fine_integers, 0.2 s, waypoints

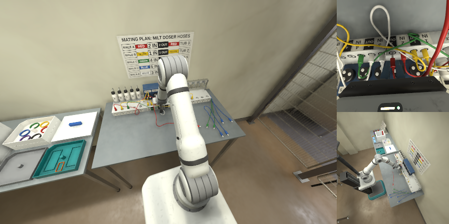R 736 -14 93, 72 -6 -69, 8 100 0, 13. Base. Head -17 47. Camera 0 126 747, 65 -20 -73, -29 -96 0
73583,-1389,9268,959,23324,-389,1330,0,0,0,-2987,8206

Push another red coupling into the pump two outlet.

73571,-1319,9189,960,23319,-391,0,-7,0,-2,-2985,8177
